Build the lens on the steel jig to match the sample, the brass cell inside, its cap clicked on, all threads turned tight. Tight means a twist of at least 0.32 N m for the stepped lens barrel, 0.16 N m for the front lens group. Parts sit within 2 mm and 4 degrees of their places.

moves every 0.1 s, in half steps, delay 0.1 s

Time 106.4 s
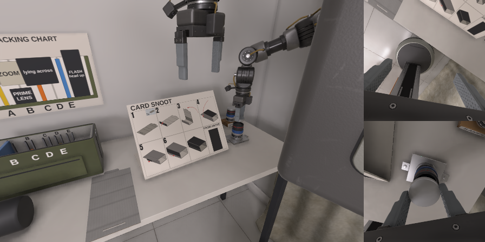C526 R574593443500600500561500579052e623495424 L513519354500600500572500569110e481414310

hold
hold
R500508500
R500516500
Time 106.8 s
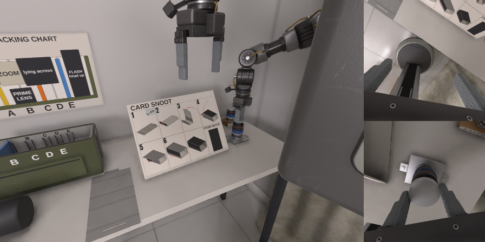C526 R574593443500600500561500579052e623495424 L513519354500600500572500569110e481414310

R500520500
R499514498
R498508501
hold
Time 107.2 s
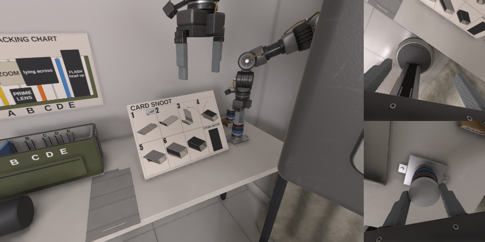C526 R574597443500600500561500579052e622497424 L513519354500600500572500569110e481414310

R499500498
R502502495
R503502496
R504504500
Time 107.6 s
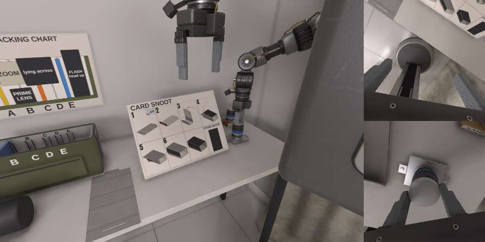C526 R574597443499600501561500579052e623497424 L513519354500600500572500569110e481414310

R503508501
R500512500
R499514498
R499518498
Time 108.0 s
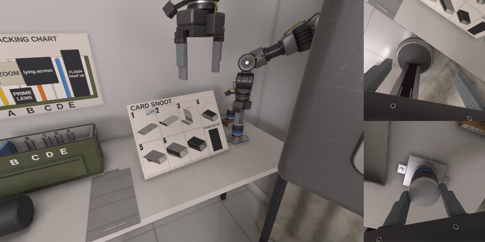C526 R574598443500600500561500579052e622498424 L513518353500600500572500569110e481413310

hold
hold
R500506500
R502496499
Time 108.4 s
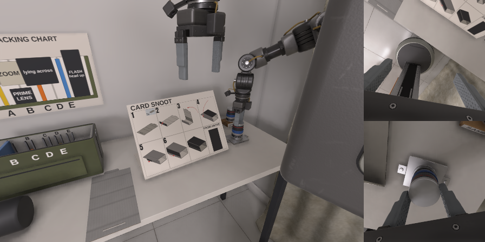C526 R574598443500600501561500579052e622498424 L513519353500600500572500569110e481414310

R502494499
hold
hold
hold
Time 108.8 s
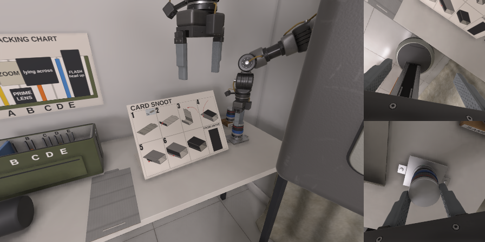C526 R574598443500600500561500579052e623498424 L513519354500600500572500569110e481414310

hold
R499496498500500500522
R499498498
hold
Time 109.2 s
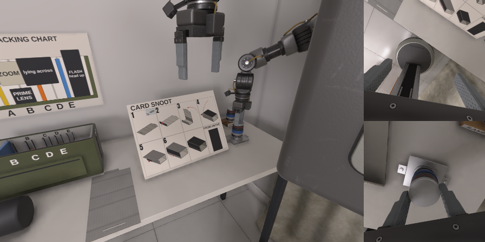C526 R574598443499600501561500579060e623498424 L513519354500600500572500569110e481413310

hold
hold
R500502500
hold
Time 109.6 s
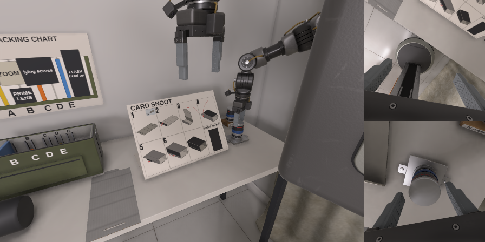C526 R574598443500600500561500579074e623498424 L513519354500600500572500569110e481414310

hold
hold
R499488498
R501474497
R505450491
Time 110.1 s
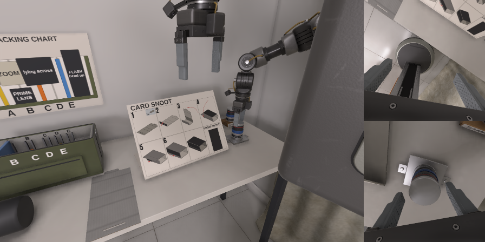C526 R574596443500600500561500579074e623497424 L513519354500600500572500569110e481414310

R508430480
R515418466
R519420456e535456499
R521424452e537448498
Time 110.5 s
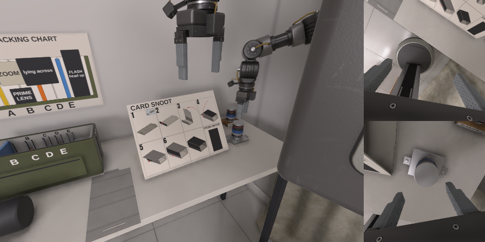C526 R576581437499600501561500579074e631489424 L513519354500600500572500569110e481413310

R520432455e526448499
R516450464e521458499
R508468476e513474498
R506484488e504486500
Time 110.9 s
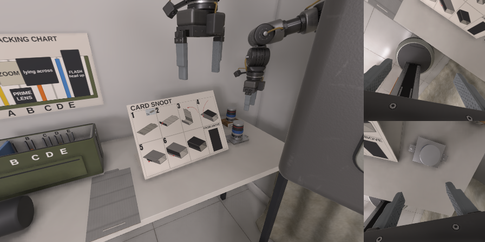C526 R579570430499600501561500579074e636481423 L513519354500600500572500569110e481414310

Re500494500
hold
hold
hold
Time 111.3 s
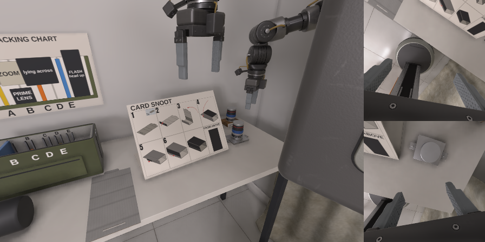C526 R580569430500600500561500579074e636480423 L513519354500600500572500569110e481413310

hold
hold
hold
hold
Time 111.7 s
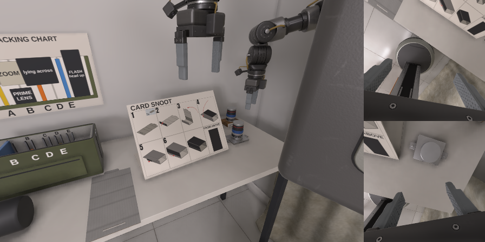C526 R580569430500600500561500579074e636480423 L513519354500600500572500569110e481413310

hold
hold
hold
hold
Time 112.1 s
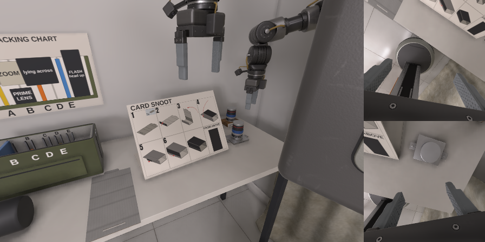C526 R580569430500600500561500579074e636480423 L513519354500600500572500569110e481413310

done
